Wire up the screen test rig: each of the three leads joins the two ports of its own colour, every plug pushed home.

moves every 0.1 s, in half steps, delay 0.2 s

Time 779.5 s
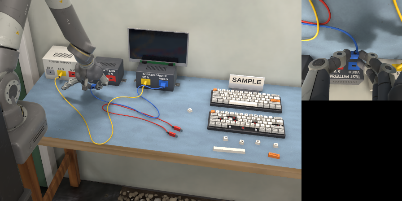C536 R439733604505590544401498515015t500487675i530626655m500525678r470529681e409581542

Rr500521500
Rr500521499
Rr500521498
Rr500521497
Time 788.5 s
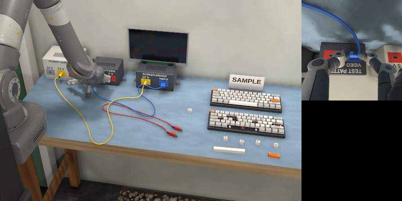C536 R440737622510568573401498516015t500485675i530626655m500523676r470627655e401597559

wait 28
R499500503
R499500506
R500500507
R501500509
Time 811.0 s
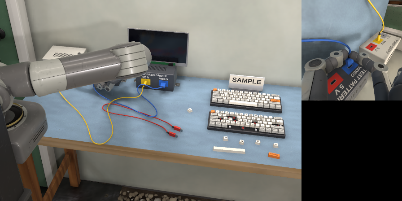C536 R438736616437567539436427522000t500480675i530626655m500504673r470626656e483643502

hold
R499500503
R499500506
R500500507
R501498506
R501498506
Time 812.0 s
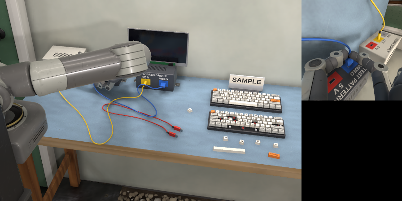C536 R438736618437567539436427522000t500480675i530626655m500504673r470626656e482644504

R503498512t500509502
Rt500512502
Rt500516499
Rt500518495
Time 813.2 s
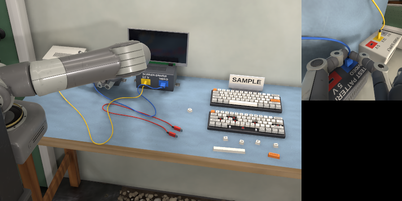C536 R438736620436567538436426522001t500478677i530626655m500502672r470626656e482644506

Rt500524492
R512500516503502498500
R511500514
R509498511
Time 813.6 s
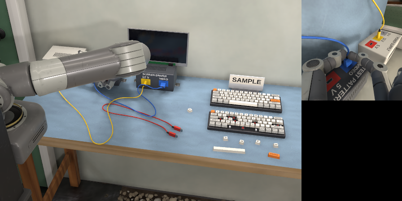C536 R437736621436567538436426522000t500477675i530626655m500500670r470626656e482645507

R506498506
R504498500
R504498495
R503498493
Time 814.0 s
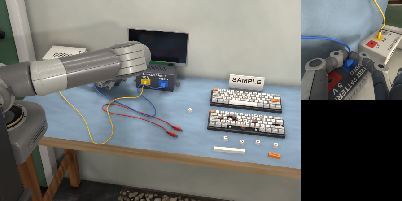C536 R438736620436567539436426522000t500480676i530626655m500503671r470626656e482645506

Rm500484492
hold
R501498497
Rt500497499m500511504
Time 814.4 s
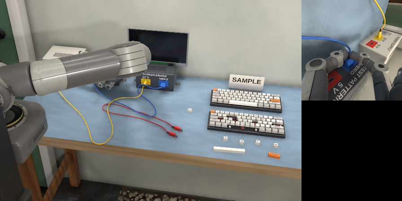C536 R438736620437567539436426521000t500480676i530626655m500503672r470626656e482645505

Rt500484499m500513503
Rt500483499m500513504
Rt500483499m500514502
Rt500497501m500514503
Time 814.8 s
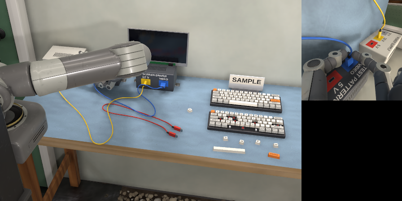C536 R438736620437567539436426522015t500474675i530626655m500512674r470626656e482644505

Rt500504501m500510502
Rt500507501m500505502
hold
Rt500503500
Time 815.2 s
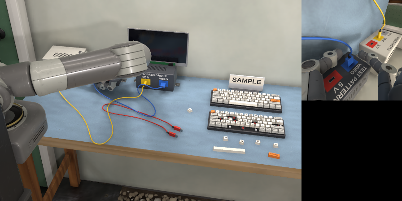C536 R438736620437567539436426522036t500467676i530626655m500526677r470626656e482644505

hold
Rt500501500
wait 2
R511486488
R523472476499500498500
R521458466497500488500e499444468
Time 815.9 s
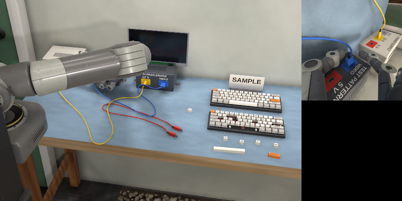C536 R438735619437567539436426522033t500471676i530626655m500527678r470626656e482644505

R512450462496500479500
R506448464496500474500
R503456467494498475500
R502476480496498486500
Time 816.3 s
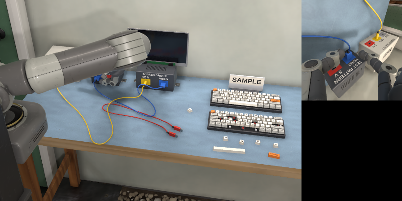C536 R442726612445574538428435523032t500471676i530626655m500527678r470626656e482632498

R499494494498500497500
R500500500
hold
hold
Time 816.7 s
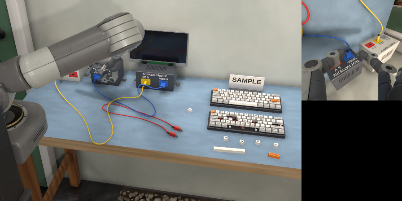C536 R443721608452580537422442524032t500471676i530626655m500527678r470626656e478619496

hold
Rt500510500i500495505r500488510
Rr500483514
R500500500r500482513
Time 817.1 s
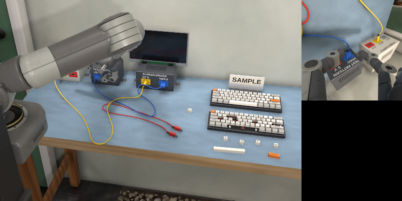C536 R443721608452580536422442524032t500471676i530626655m500527678r470626656e478619496

Rr500481512
Rr500481511
Rr500480510
Rr500480509
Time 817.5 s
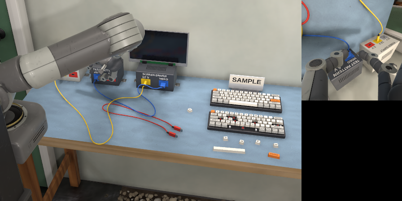C536 R443721608452580536422442524023t500481676i530621660m500527678r470603673e478619496

Rr500479507
Rr500479506
Rr500479505
Rr500479504
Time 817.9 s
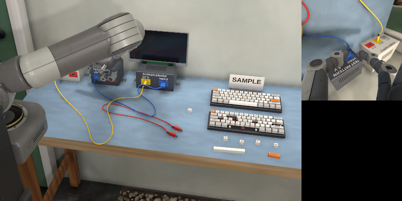C536 R443721608452580536422442524023t500481676i530621660m500527678r470579683e478619496

Rr500478502
R503500498499502498500r500478501
R517502482497512495500r500478500
R536502466494524494500r500479499
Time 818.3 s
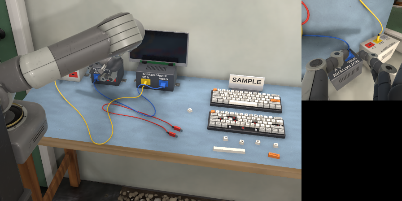C536 R443721608452580536422442525023t500481676i530621660m500527678r470553688e478619496

R545502455493532493500r500479497
R549504453493534493500r500484497
R547506454491534494500r500488497
R549506453489534493500r500491497
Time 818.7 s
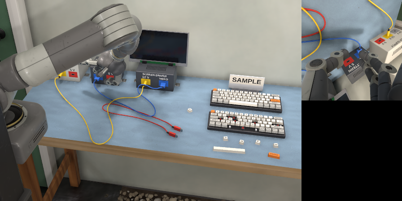C536 R451722601463584541426447542023t500481676i530621660m500527678r470527686e475611491

R550504455489534493500r500493497
R550504455489534493500r500494497
R550504455488534496500r500495497
R550504455488534496500r500495496
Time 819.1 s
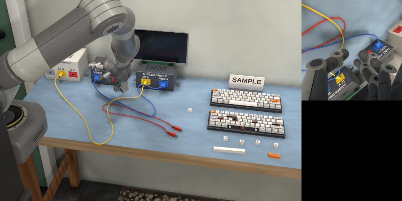C536 R463723591479588542438455564023t500481676i530621660m500527678r470516683e469599487

R551506454488534496500r500495496
R550506455486534497500r500496496
R550504455486534497500r500496497
R551504457487534498500
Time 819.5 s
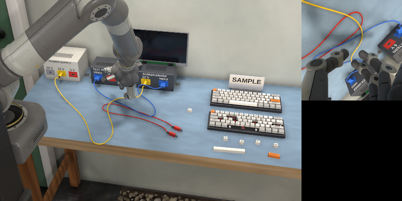C536 R474725580492592538457463582023t500481676i530621660m500527678r470509678e462590488

R551504457487534498500
R554504455486534500500
R551506454487534501500
R551506454487534501500
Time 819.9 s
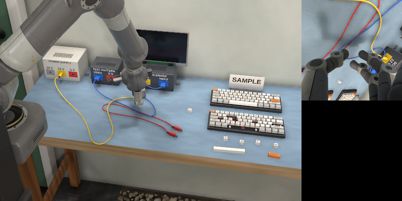C536 R486726570502596530480471594023t500481676i530621660m500527678r470506676e456585492

R553504456488534503500
R551506457488534503500
R554506455486534504500
R554506455487534506500
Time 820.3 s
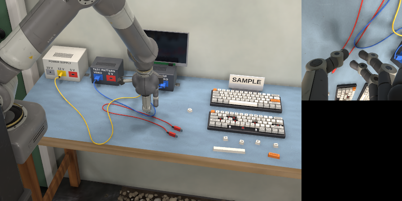C536 R498727559506598519507480598023t500481676i530621660m500527678r470506676e454584496

R554506455487534506500
R554506455490534506500
R554506455490534506500e522522501
R554504455490534506500
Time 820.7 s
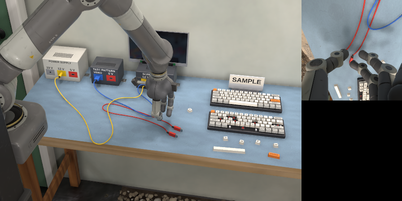C536 R510728549505600508533490594023t500481676i530621660m500527678r470506676e456586499

R545504463493528507500
R534504472494520506500
R518502484497512502500
hold
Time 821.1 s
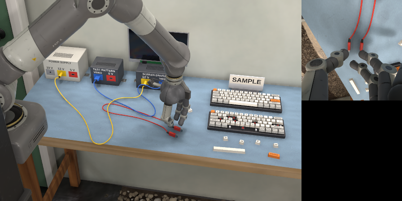C536 R521730540500600502554498584023t500481676i530621660m500527678r470506676e461591499

hold
hold
R492514510509500492500
R484528519518502487500
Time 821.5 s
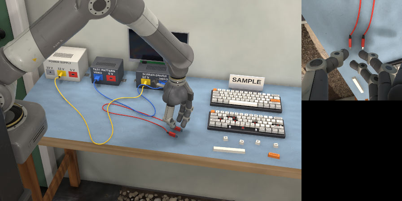C536 R522730539500600501557499582023t500481676i530621660m500527678r470506676e462592499

R483534515516502488500
R491534508510502494500
R496528505
R498516501
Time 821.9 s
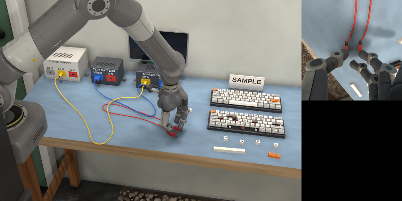C536 R520736542508599510558487581023t500481676i530621660m500527678r470506676e462592497

R500506500
hold
Rt500500501
hold
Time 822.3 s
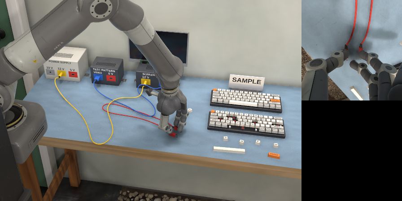C536 R520739542508599511558486580022t500481675i530621660m500527678r470506676e463594497

R499504498t500499502
R497504495498500501500
R494506490497500502500t500498502
R493508488493500504500t500496502
R492512486490500506500t500495501
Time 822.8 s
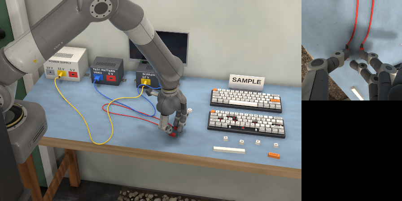C536 R519739541507599510558487580021t500483676i530621660m500527678r470506676e463594497

R492518486486500508500t500495500
R492524486487500510500t500497499
R495520492493500507500t500501499
R497516495t500503499r500502501
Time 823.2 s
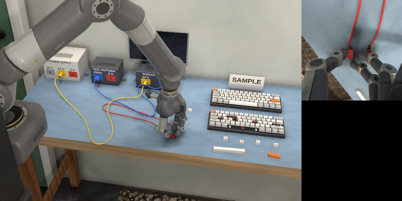C536 R517742538502600502559497581025t500478677i530621660m500527678r470506675e464595500

R496514498498500501500t500505499r500504502
Rt500506499r500506504
Rr500509505
Rt500505500m500499500
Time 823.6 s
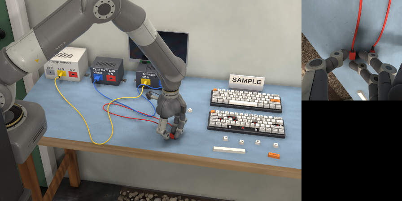C536 R517742537501600500559500581023t500481676i530621660m500527678r470504674e465597502

Rt500514497m500490500r500511506
Rt500523492m500484496r500508504
Rt500525490r500498499
Rt500525488r500494496
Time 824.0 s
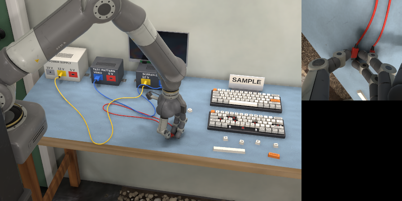C536 R517743538501600500559499581012t500489674i530621660m500525678r470511678e465597502

Rt500522488r500489494
Rt500516490r500487493
Rt500508494m500482495r500488494
hold
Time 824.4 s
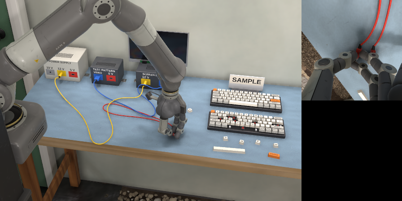C536 R517742537501600500559499581002t500503670i530621660m500529679r470504674e465597502

hold
hold
Rt500490506m500503500r500511506
Rt500475508m500505500r500511506
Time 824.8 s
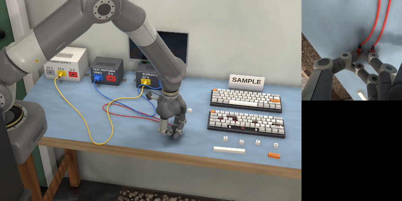C536 R517743537501600501559499581002t500502669i530621660m500528678r470495669e465597502

Rt500473509m500506500
Rt500473507m500507501
Rt500473505m500508503
Rt500473504m500506503
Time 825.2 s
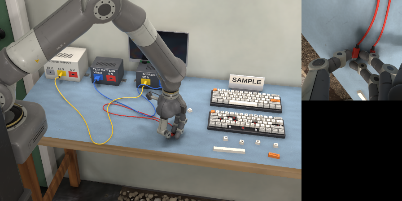C536 R517743538501600500559499581020t500487674i530621660m500530677r470505675e465597502

Rm500502503
Rt500488502m500499502
Rt500503501m500496501
Rt500519498m500494500
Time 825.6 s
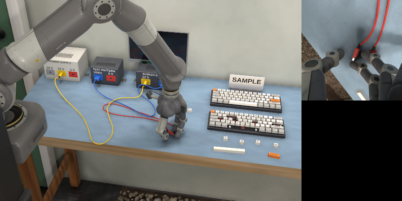C536 R517742538501600500559499581042t500467677i530621660m500532680r470506675e465597502

hold
hold
R495498496m500497498
R497478495m500496498
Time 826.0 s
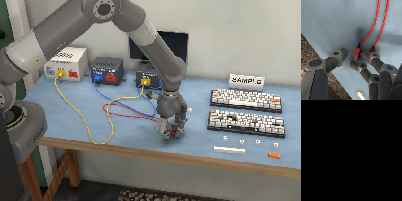C536 R517742538501600501559499581027t500481676i530621660m500532679r470506675e465597502

R510462505498506501500
R516464511498510501500m500501500
Rm500503501
R504496502500502500500
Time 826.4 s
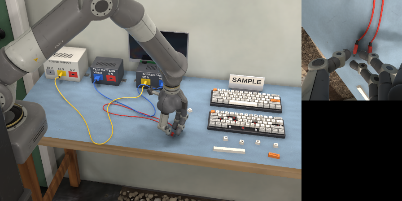C536 R518737538500600500561500579018t500486675i530621660m500527677r470506675e463594501

Rm500502500
hold
R508492505500506500500
R521480511500514500500
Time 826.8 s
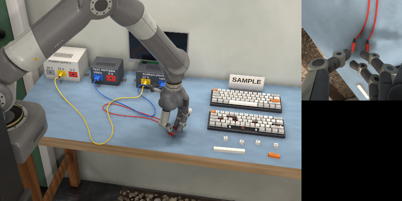C536 R519736539500600500563500578021t500486675i530621660m500530678r470506675e463594502

R519482512500512500500
R508492505
hold
hold
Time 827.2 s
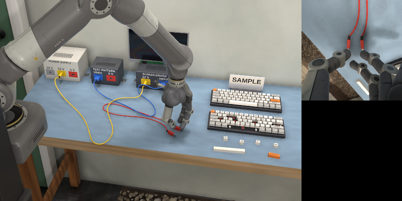C536 R522733541500600500568500573021t500486675i530621660m500531678r470506675e462594503

Rt500495501m500496500
hold
hold
hold
